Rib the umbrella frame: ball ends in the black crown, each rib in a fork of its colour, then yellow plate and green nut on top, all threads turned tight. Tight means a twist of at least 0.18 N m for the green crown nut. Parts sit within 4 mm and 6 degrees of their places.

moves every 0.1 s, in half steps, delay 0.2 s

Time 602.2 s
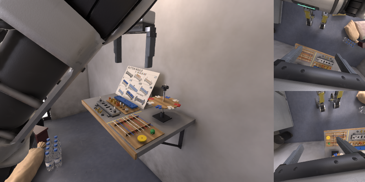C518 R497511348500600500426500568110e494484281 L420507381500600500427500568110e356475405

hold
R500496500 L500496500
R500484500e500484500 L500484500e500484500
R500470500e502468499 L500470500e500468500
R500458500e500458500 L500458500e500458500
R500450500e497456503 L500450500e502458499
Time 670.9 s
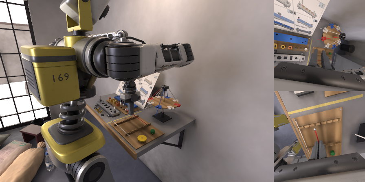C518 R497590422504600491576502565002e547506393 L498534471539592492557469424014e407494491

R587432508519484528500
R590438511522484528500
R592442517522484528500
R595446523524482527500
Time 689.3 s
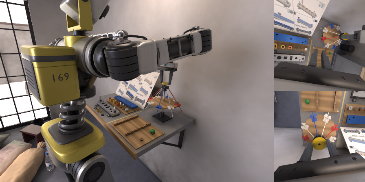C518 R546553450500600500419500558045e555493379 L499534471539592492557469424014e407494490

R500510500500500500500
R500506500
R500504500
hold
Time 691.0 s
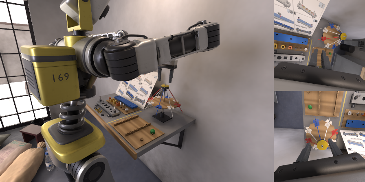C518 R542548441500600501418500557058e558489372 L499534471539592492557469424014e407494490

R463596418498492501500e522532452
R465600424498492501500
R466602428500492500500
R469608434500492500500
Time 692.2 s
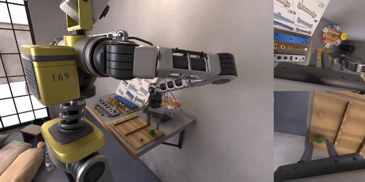C518 R525602405500600500412500547042e565513355 L499534471539592492557469424014e407493491

hold
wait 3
R498518501
R498534501
R500534500498498501500
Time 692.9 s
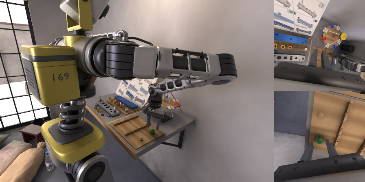C518 R525603405500600500412500547042e565513355 L499534471539592492557469424014e407493490

R500526500
R501514502
R500506500500500500460
R500502500500500500460
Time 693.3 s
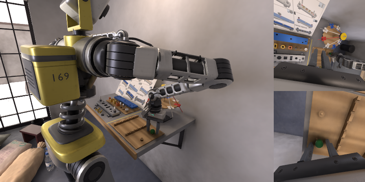C518 R525609405500600499411500546042e564517357 L499534471539592492557469424014e407493490

R500500500500500500469
hold
R500496500
R500482500
R501460502
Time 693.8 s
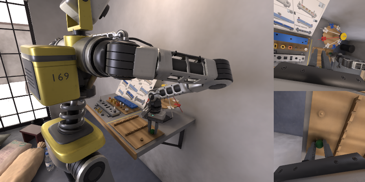C518 R525610405500600500411500546025e564518357 L499534471539592492557469424014e407493490

R505426512500498500500
R510398523500494500500
R516386536500486500500
R524386548500480500500
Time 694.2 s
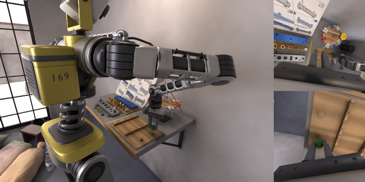C518 R526601406500600500411500545025e565513355 L499534471539592492557469424014e407493491

R529388560500478500500e492438518
R530394567500478500500
R533400574500478500500 L500500500
R537406582500478500500
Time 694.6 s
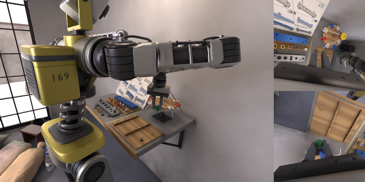C518 R531576416500600500406500533025e565499356 L499534471539592492557469424014e407493491

R540412588500478500500
R541422592500480500500
R540450588500484497500
R536478577500490497500
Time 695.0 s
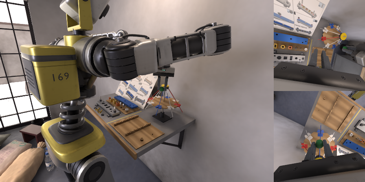C518 R539554433499600500401499517025e561491365 L499534471539592492557469424014e407493491

R525506550
R513522521
R504520505
hold
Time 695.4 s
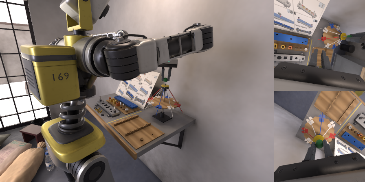C518 R546548449499600499400500509025e555491378 L499534471539592492557469424014e407493491

R500502500
hold
hold
hold
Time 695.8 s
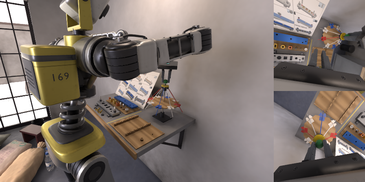C518 R546550450500600500400500509025e555492379 L499534471539592492557469424014e407493491

hold
R502502499
R502504499
R502508499
R500510500
R500512500e498498501
R500512500
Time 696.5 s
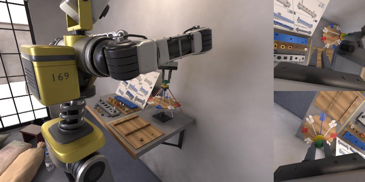C518 R546551450500600500400500509025e555492378 L499534471539592492557469424014e407493491

R500508500
R500504500500508500500
R500506500500548500500
R500506500500592500500
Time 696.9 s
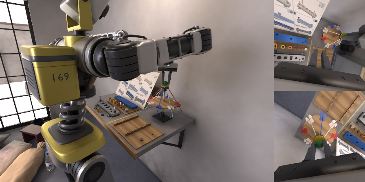C518 R546553450500600500400500509025e555492379 L498534471539592492557469424014e407494491

R502506499500614500500
R502506499500618500500e497488500
R502506499500620500500
R503506500500620500500
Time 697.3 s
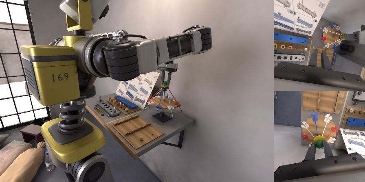C518 R546553450500600500421500561025e555492379 L498534471539592492557469424014e407494490

R503506500500618500500
R502506499500618500500
R502506499500620500500e494482500
R503506497500620500500
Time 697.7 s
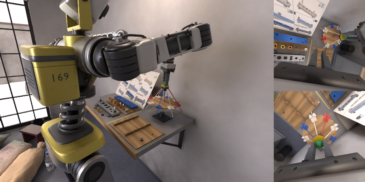C518 R546553450500600500497500600025e554489379 L498534471539592492557469424014e407494490

R503506497500618500500
R503506497500618500500
R503506497499620498500
R503506497499620498500e490480504
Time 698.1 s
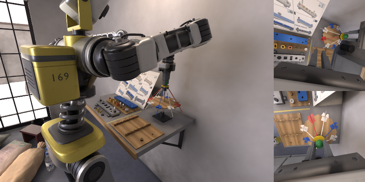C518 R546553450500600500576500565025e553486379 L498534471539592492557469424014e407493491

R502506496500620500500
R502506496499618498500
R502506496499618498500
R500506497500620500500
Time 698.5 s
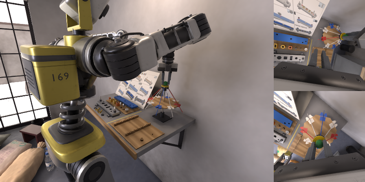C518 R546553450500600501598500482025e551482380 L498534471539592492557469424014e407493491

R500506497498620501500e485480508
R500506497498618501500
R500506497498618501500e496496501
R500506497498618501500
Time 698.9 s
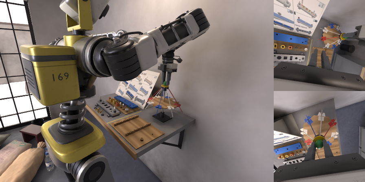C518 R546553450500600500549500413025e549478381 L499534471539592492557469424014e407493491

R500506497500620500500e501504502
R500506497500620500500
R500506497498618501500
R500506500500610500500
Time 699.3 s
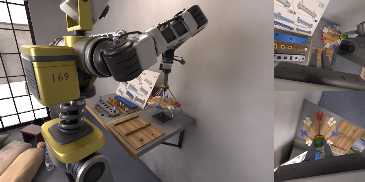C518 R546553450500600500463500407025e548477381 L498534471539592492557469424014e407494490

R500506500500570500500
R502506499500526500500
hold
hold
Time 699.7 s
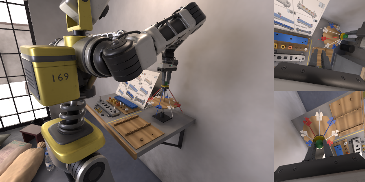C518 R546553450500600500411500455025e546475382 L498534471539592492557469424014e407494490

R502506499500500500510
hold
R500502500500492500500
R498500501500452500500
